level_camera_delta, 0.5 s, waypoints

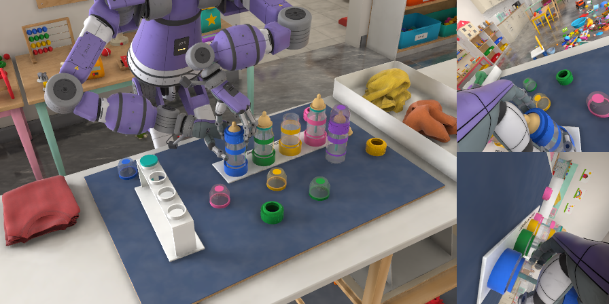R -13 768 1066, 60 28 -75, 79 0 62, 50, tips 15 14 125, 24 79 125, 7 79 125, -10 43 56. L -12 694 1060, -1 100 0, -88 -1 48, 68, tips 15 -5 124, 23 -88 126, 6 -88 125, -10 -40 66. Base. Camera 841, -2 58 81, 100 4 0

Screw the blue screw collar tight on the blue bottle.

R500500500500500500485t504544485i498478495m499478493r500500501 L504505498501513499470t499487500i500513500m500513500r500500500 B500500500
